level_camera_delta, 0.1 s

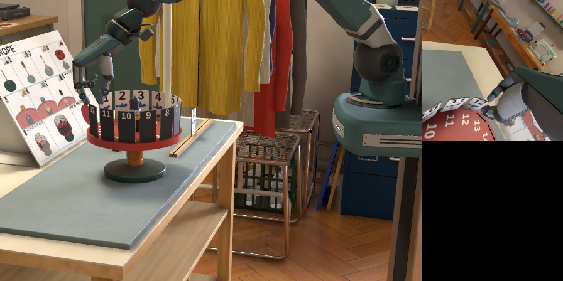R -244 345 1472, 1 100 -1, -97 0 -25, 5, tips 16 33 125, 16 62 126, 6 44 74. Camera 541, 1 28 96, 100 -2 0

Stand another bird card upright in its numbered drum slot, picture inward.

R522482537500505500501t500500500i500500500m500500500
